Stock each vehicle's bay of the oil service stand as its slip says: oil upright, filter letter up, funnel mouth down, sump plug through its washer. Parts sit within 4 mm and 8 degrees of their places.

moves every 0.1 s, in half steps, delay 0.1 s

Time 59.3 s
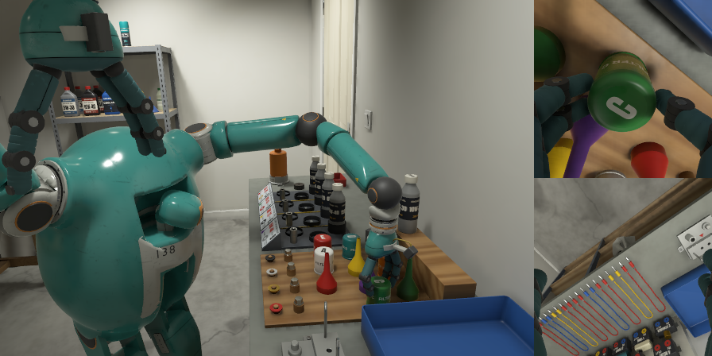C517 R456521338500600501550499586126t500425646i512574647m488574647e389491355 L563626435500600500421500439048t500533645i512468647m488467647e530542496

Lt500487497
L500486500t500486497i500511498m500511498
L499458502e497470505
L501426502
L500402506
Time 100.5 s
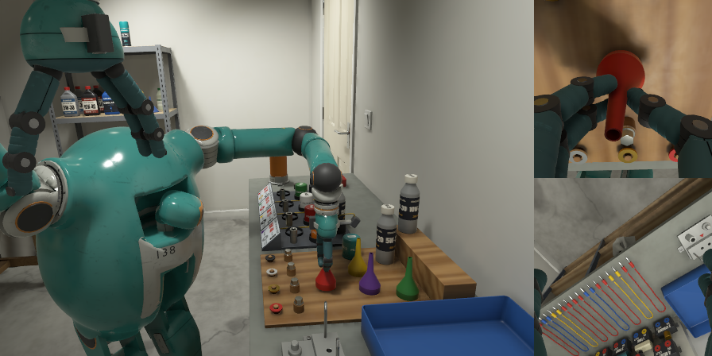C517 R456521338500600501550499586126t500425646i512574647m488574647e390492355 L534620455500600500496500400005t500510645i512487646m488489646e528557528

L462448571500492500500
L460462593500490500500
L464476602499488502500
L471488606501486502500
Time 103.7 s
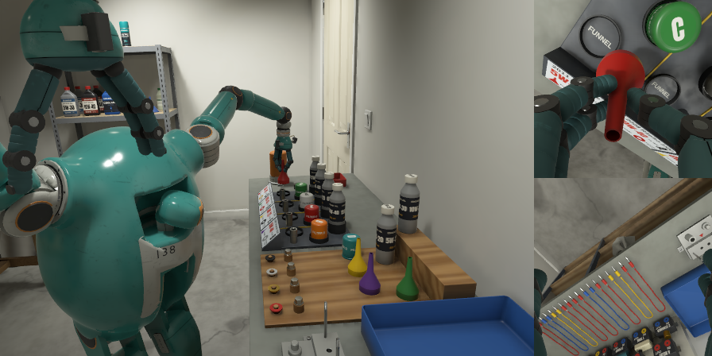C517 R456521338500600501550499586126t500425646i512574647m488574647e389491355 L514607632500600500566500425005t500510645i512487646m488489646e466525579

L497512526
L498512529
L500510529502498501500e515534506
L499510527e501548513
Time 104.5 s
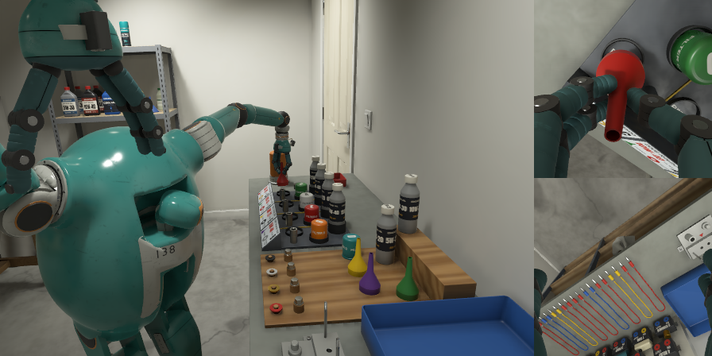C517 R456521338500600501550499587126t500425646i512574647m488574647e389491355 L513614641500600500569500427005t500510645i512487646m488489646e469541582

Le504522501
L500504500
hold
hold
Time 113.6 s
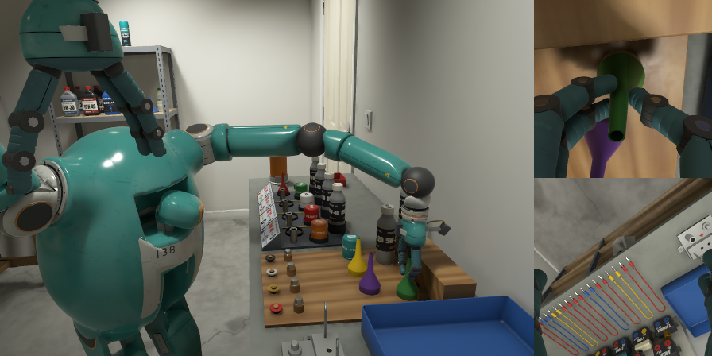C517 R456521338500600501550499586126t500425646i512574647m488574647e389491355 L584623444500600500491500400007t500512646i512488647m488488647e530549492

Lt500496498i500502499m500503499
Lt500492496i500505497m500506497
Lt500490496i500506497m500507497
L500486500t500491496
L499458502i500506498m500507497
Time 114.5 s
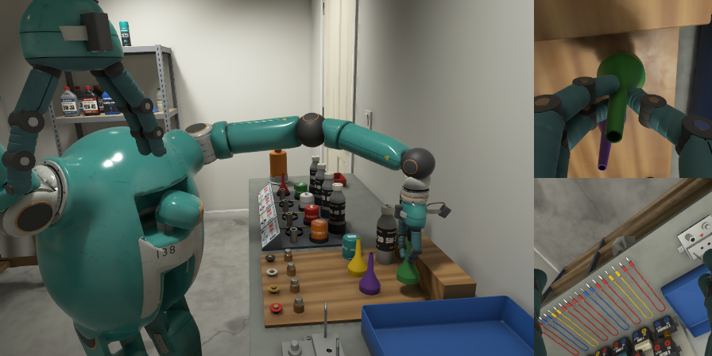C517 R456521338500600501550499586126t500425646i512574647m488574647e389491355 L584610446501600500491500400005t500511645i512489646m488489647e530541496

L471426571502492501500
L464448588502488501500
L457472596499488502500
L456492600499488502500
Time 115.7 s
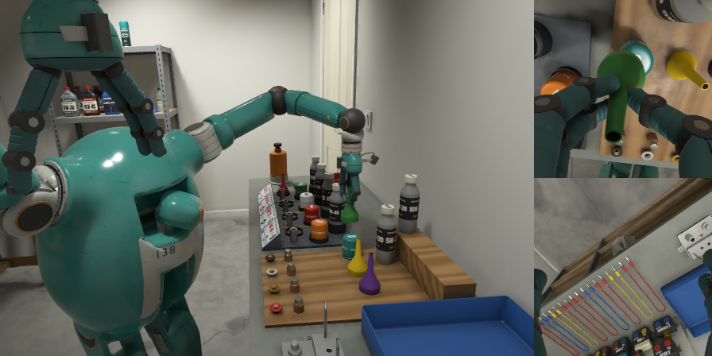C517 R456521338500600501550499586126t500425646i512574647m488574647e389491355 L558596503501600500517500401005t500511645i512489646m488489647e507527556

L453510599502488501500
L453510599500486500500
L454510600500486500500e417514554
L454510601502486501500e417518548
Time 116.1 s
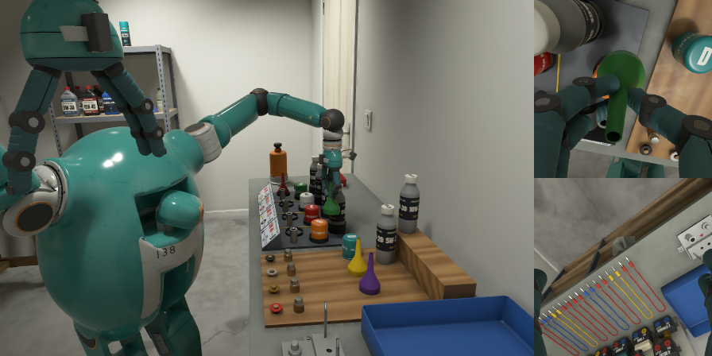C517 R456521338500600501550499586126t500425646i512574647m488574647e389491355 L547599524501600500526500403005t500511645i512489646m488489647e491529571

L454510600502488501500
L454510600499488502500
L454510601499486502500
L454510601502486501500e422514520
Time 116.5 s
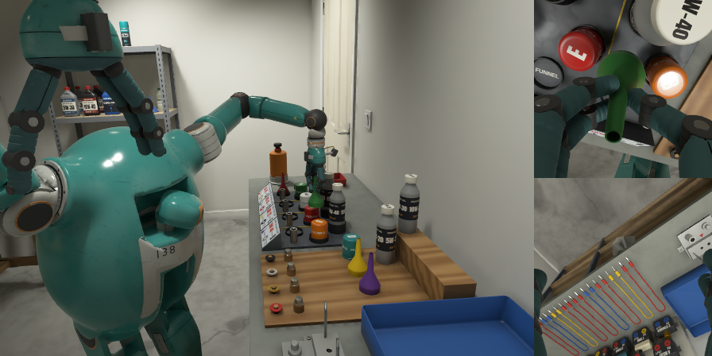C517 R456521338500600501550499586126t500425646i512574647m488574647e389491355 L537601546500600500535500406005t500511645i512489646m488489647e472532580

L454510601502486501500e425514517
L456510602500486500500e431512510
L458510603500486500500
L458512601502488501500e451484497
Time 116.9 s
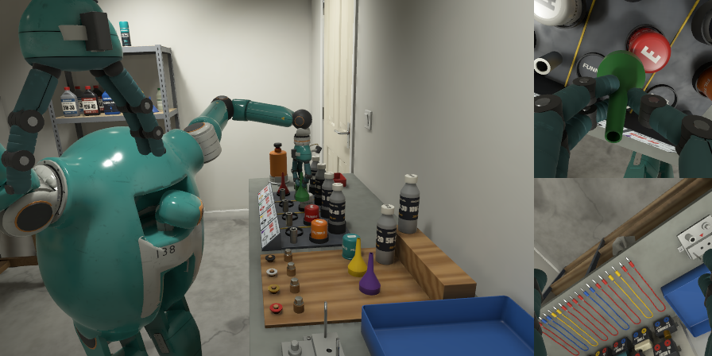C517 R456521338500600501550499587126t500425646i512574647m488574647e389491355 L528603567500600500545500411005t500511645i512489646m488489647e456535583

L460510601502488501500e465462491
L462514602500488500500e483452487
L468524601500488500500e501456488
L476534597500490500500e522466489
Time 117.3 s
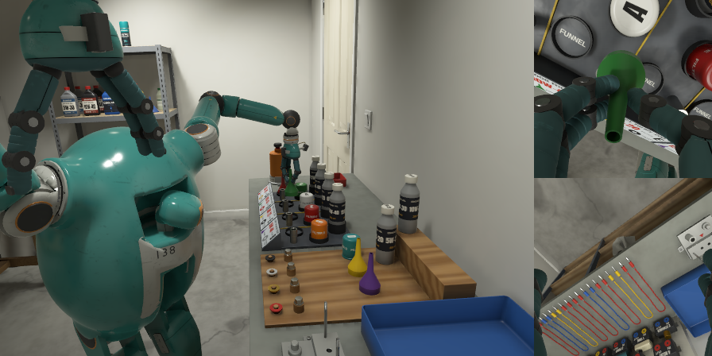C517 R456521338500600501550499586126t500425646i512574647m488574647e389492355 L519606589500600500553500415005t500511645i512489646m488489647e448528582

L485544579502492501500e538478492
L495550550e541490494
L500538523e530498498
L500518508e515500500
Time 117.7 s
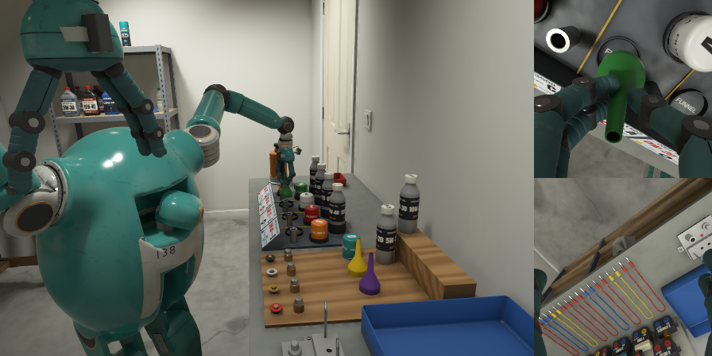C517 R456521338500600501550499586126t500425646i512574647m488574647e389492355 L516615606500600500558500419005t500511645i512489646m488489647e454523580

hold
hold
L501500498
hold
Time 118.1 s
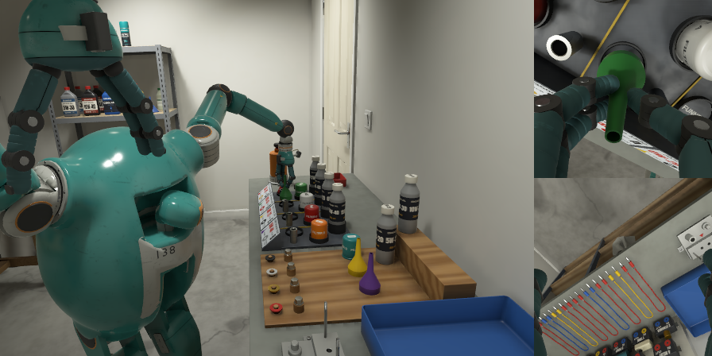C517 R456521338500600501550499586126t500425646i512574647m488574647e389492355 L516617607500600501558500419005t500511645i512489646m488489647e456523580

L501502498
L503510497501500502500
L505522495505500505500
L505528497
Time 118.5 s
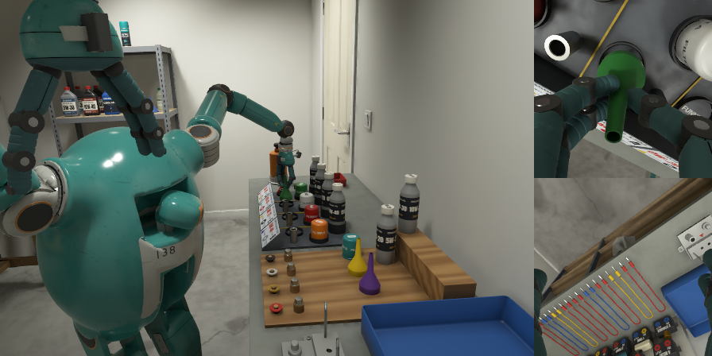C517 R456521338500600501550499586126t500425646i512574647m488574647e389492355 L516618607500600501558501419005t500511645i512489646m488489647e457523580

L502528499
L500522500
L498516501
L500510500
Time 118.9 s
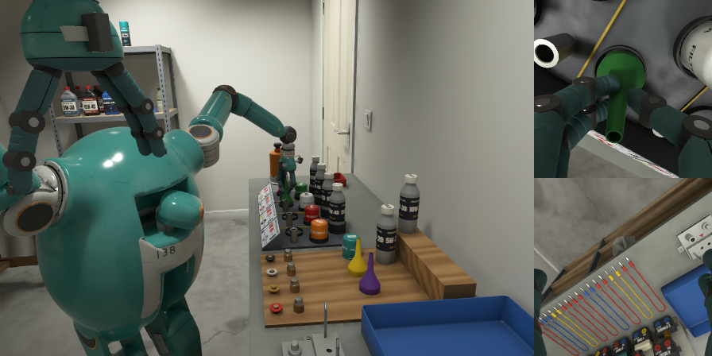C517 R456521338500600501550499586126t500425646i512574647m488574647e389492355 L517624606498600503558504419005t500511645i512489646m488489647e461524580

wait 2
Lt500494498i500504499m500506498
Lt500498499i500501499m500502499
Lt500501500i500499500m500499500
Lt500502500i500498500m500498500
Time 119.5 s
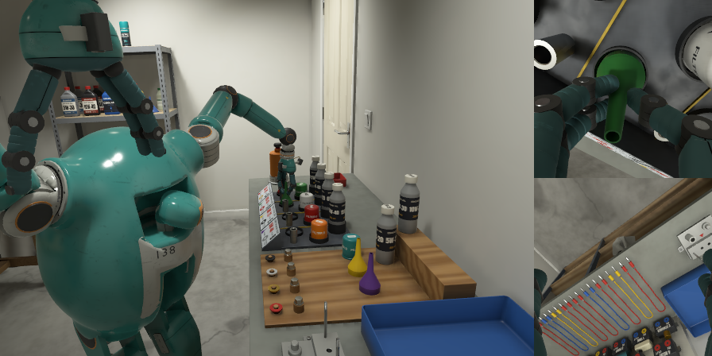C517 R456521338500600501550499586126t500425646i512574647m488574647e389492355 L516625606498600503558504419006t500511645i512488646m488488647e461525580

Lt500503500i500497500m500497500
Lt500504500i500496500m500496500
Lt500507500i500493500m500494500
Lm500496500
Li500498500
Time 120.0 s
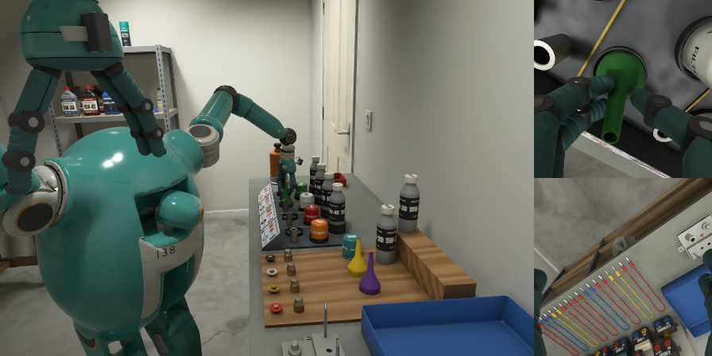C517 R456521338500600501550499586126t500425646i512574647m488574647e389492355 L517625606498600503558503419015t500516645i512483646m488483647e461525580

hold
L499496502t500501500
L499482502
L500464500
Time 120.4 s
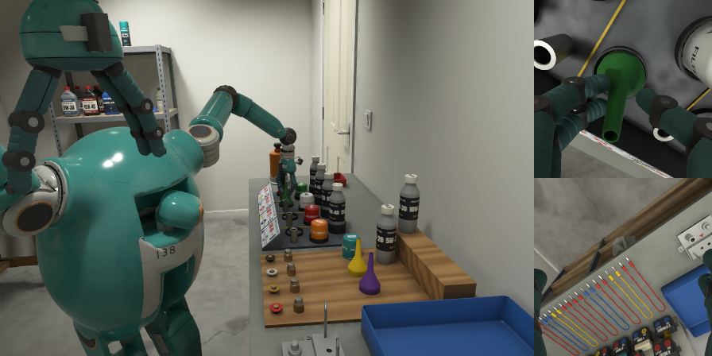C517 R456521338500600501550499586126t500425646i512574647m488574647e389492355 L516624606498600503558503419022t500520645i512481646m488481647e461525580

L501444498
L498432499
L498438499e471488498
L500450500
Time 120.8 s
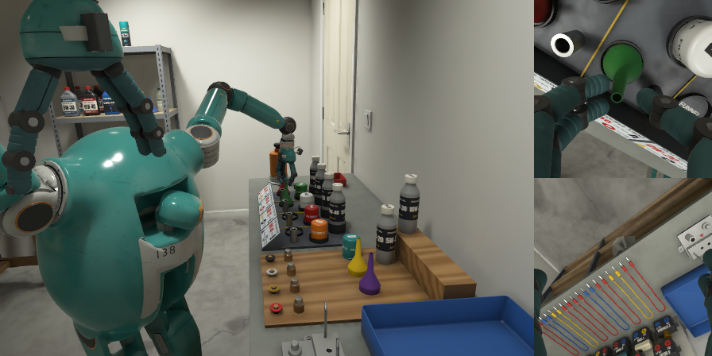C517 R456521338500600501550499586126t500425646i512574647m488574647e389492355 L516612606498600503558504419022t500520645i512481646m488481647e457521579

L502472501
hold
hold
hold
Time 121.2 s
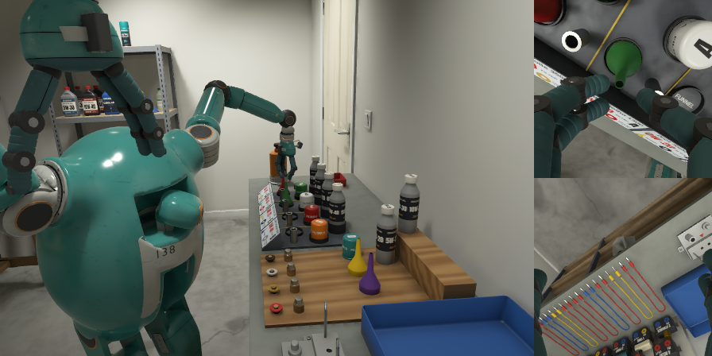C517 R456521338500600501550499586126t500425646i512574647m488574647e389491355 L516607606498600503558504418022t500520645i512481646m488481647e454520579

B500500501
B499500510
B499499526
B498498543
B497498556
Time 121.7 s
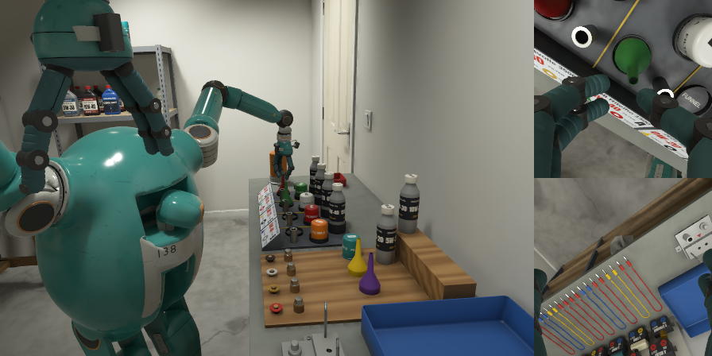C517 R459521340500600501547499588126t500425646i512574647m488574647e392491354 L511607610498600503560504420022t500520645i512481646m488481647e450520580

B497498563
B497498564
B497498559
B497499547
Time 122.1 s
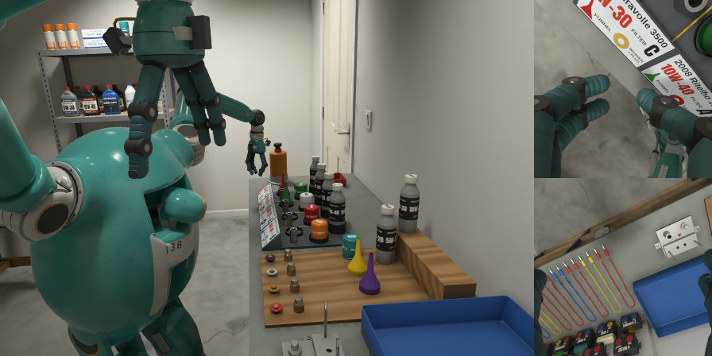C517 R478521350499600501531499595126t500425646i512574647m488574647e410491352 L481607625497600502574503433022t500520645i512481646m488481647e426520585

B498499531
B499499513
hold
hold
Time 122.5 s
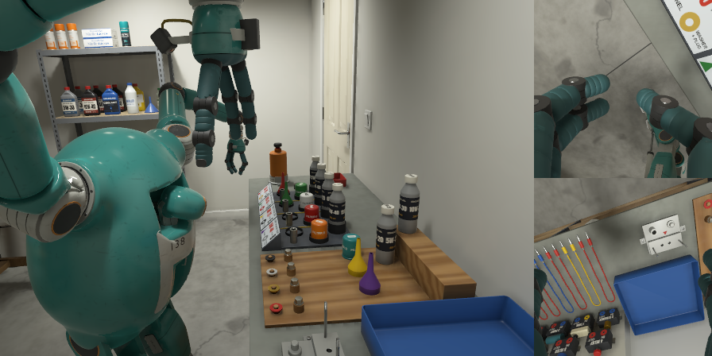C517 R487521357499600501521500598126t500425646i512574647m488574647e419491352 L463607630497600502580503440022t500520645i512481646m488481647e412520585

hold
hold
hold
hold
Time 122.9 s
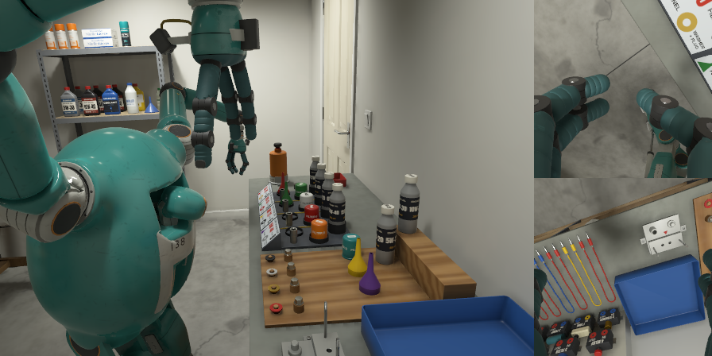C517 R487521356499600501521499598126t500425646i512574647m488574647e419491352 L463607630497600502580503440022t500520645i512481646m488481647e412520585

hold
L514500478
L529500452500504500500
L543500430500508500500
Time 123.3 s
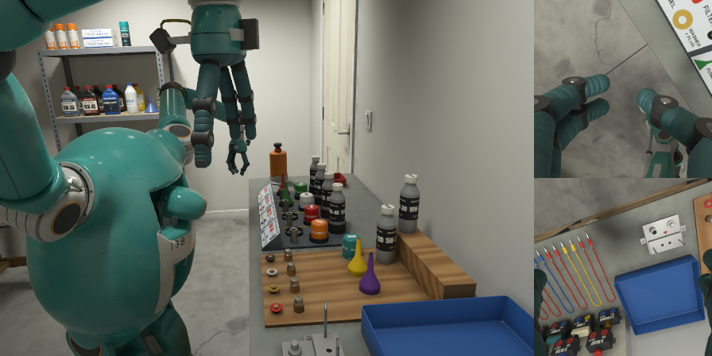C517 R487521356499600501521499598126t500425646i512574647m488574647e419491352 L465607627497600502580503440022t500520645i512481646m488481647e412520585

L552502417500512500500
L556502410498516499500
L557502408498516499500e514500504
L557500408498516499500e522506507
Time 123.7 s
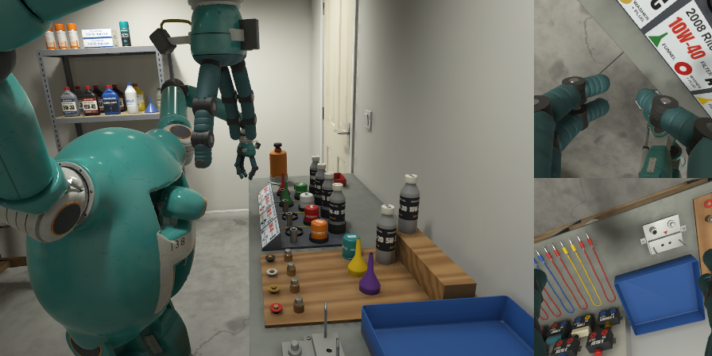C517 R487521356499600501521499598126t500425646i512574647m488574647e419491352 L476607609497600502573503432022t500520645i512481646m488481647e414517584

L557500408498516499500e531506508
L555502407498516499500e540506509
L557500408498516499500e543510511
L557502408498516499500
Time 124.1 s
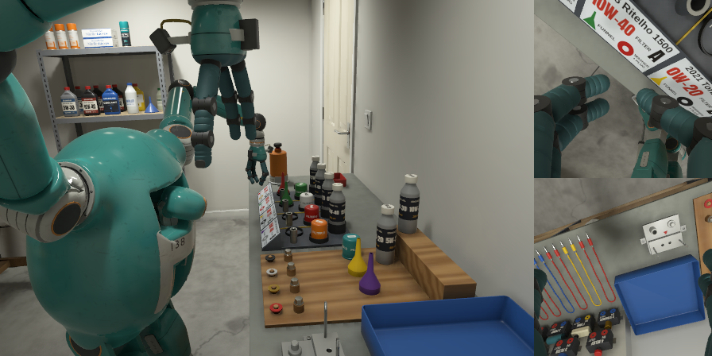C517 R487521356500600501521499598126t500425646i512574647m488574647e419491352 L488607589498600502565503424022t500520645i512481646m488481647e420518586

L558502407498516499500
L555500407500514500500
L555500407500514500500
L556502410498516499500
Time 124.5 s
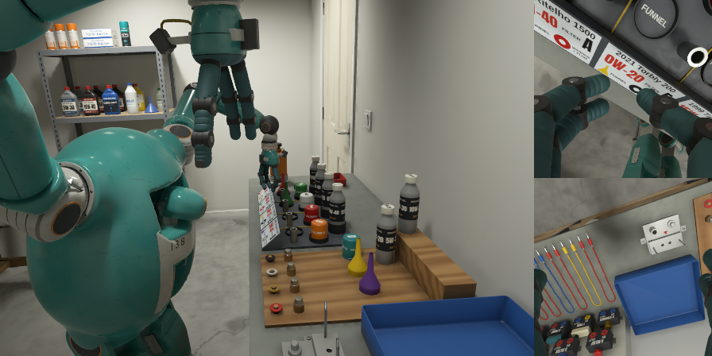C517 R487521356499600501521499598126t500425646i512574647m488574647e419491352 L502607567498600503555503416022t500520645i512481646m488481647e437523588

L557502408498516499500
L558500407498516499500
L557500408498516499500
L555502407498516499500
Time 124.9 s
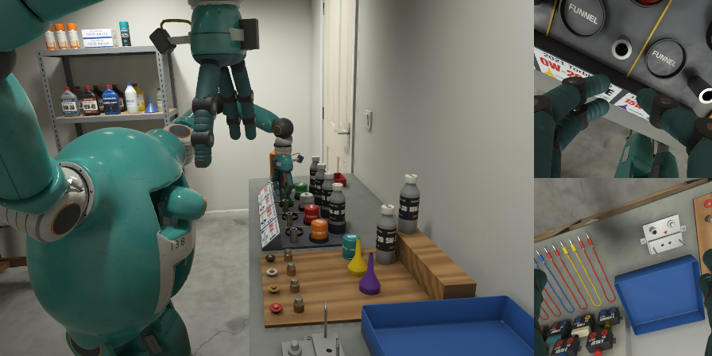C517 R487521356499600501521499598126t500425646i512574647m488574647e419491352 L512607550499600502546502411022t500520645i512481646m488481647e451528588

L555502407498516499500
L556500410498514499500e593528460
L557500408500514500500e589524455
L557500408500516500500e587524447
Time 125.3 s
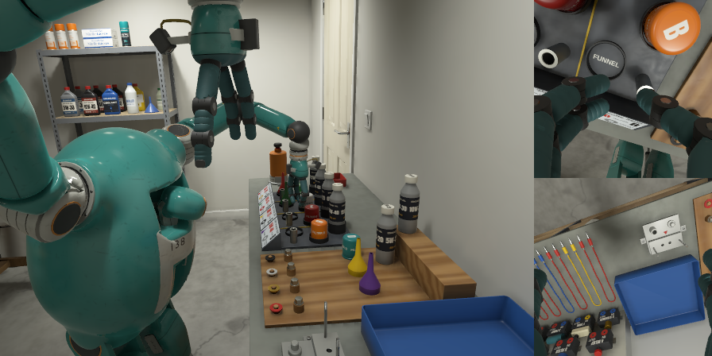C517 R487521356499600501521499598126t500425646i512574647m488574647e419491352 L524607530499600501535502406022t500520645i512481646m488481647e470535582

L555502407498516499500e581524441
L554502409498516499500
L554500409498516499500
L554502409498516499500
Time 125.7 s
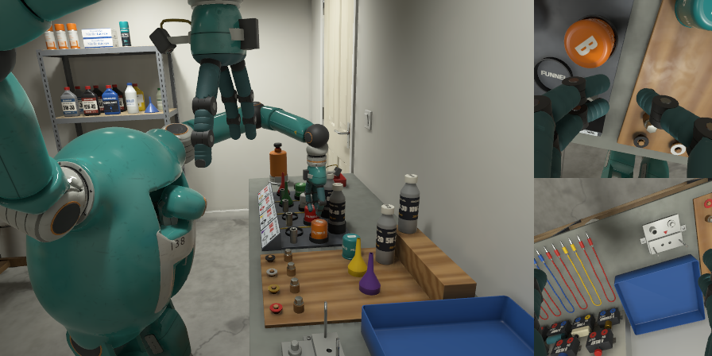C517 R487521356500600501521499598126t500425646i512574647m488574647e419491352 L536608511499600501524501403022t500520645i512481646m488481647e488540569

L557502408498516499500
L557502408500516500500
L555500407501516498500
L554500409499516497500
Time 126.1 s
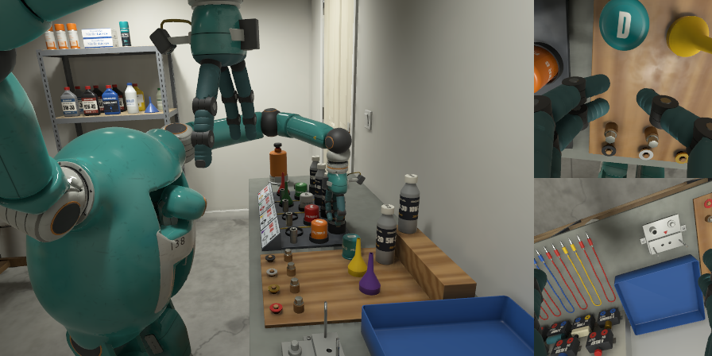C517 R487521356499600501521499598126t500425646i512574647m488574647e419491352 L550608488499600501510501401022t500520645i512481646m488481647e505545546

L551500414498514499500
L544502428
L531502449500504500500
L517500473
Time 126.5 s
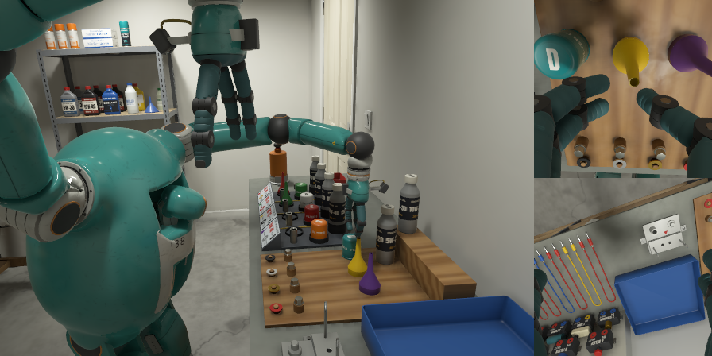C517 R487521356499600501521499598126t500425646i512574647m488574647e419491352 L559608474499600500504500400022t500520645i512481646m488481647e510547531

L505500492499500497500
hold
hold
L499514502
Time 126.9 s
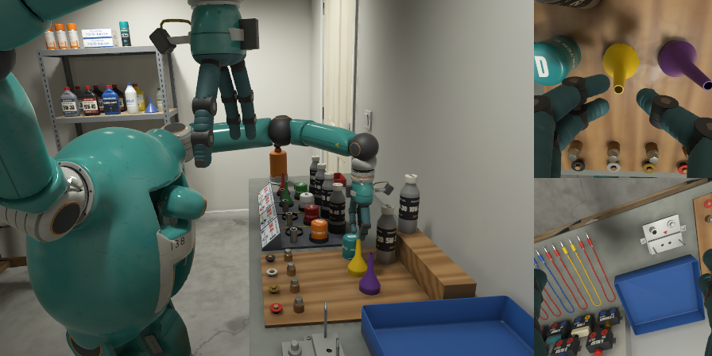C517 R487521356499600501521499598126t500425646i512574647m488574647e419491352 L560608472500600500503500400022t500520645i512481646m488481647e511547527

L496530502
L496544502
L499546502
L500546500
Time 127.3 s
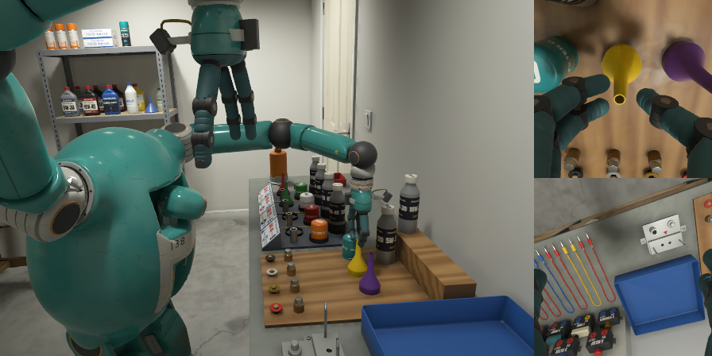C517 R487521356499600501521499598126t500425646i512574647m488574647e419491352 L560615472500600500504500400022t500520645i512481646m488481647e511550528

L500538500
L500532500
L500524500
L499514502
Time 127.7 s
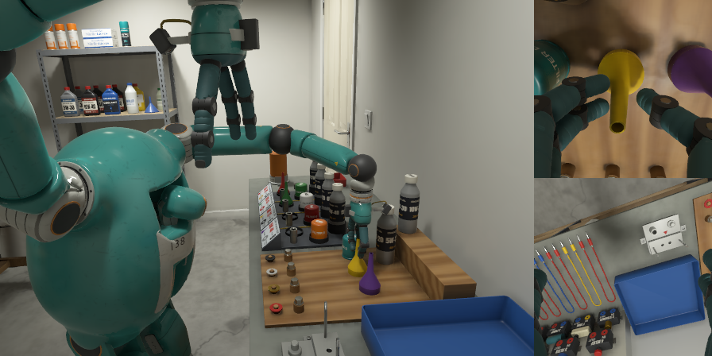C517 R487521356499600501521499598126t500425646i512574647m488574647e419491352 L560622472500600500504500400022t500520645i512481646m488481647e511554527

hold
L500500500
hold
Lt500496500i500503500m500505500
Lt500495500i500504500
Lm500505500
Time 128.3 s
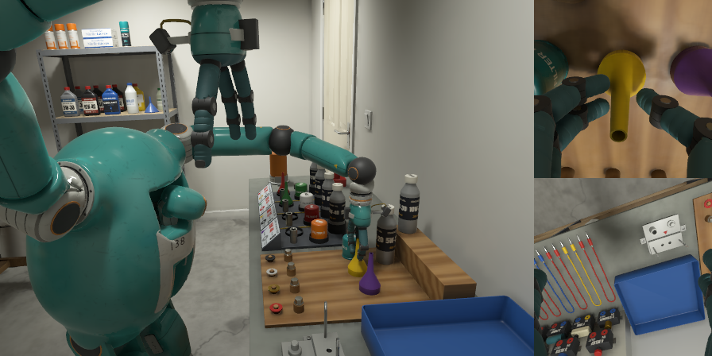C517 R487521356499600501521499598126t500425646i512574647m488574647e419491352 L560624472500600500504500400020t500519645i512482646m488482647e511555527

Lt500495500i500504500m500505500
Lt500495500i500504500m500505500
Lt500495500i500504500m500505500
Lt500501500i500504500m500506500
